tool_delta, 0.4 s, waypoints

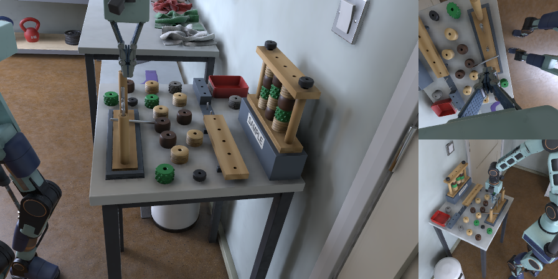R -158 362 794, 0 100 0, -98 0 -21, 0. Camera 541, 6 57 82, 99 -11 0

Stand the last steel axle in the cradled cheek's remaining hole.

R501505507506499467524
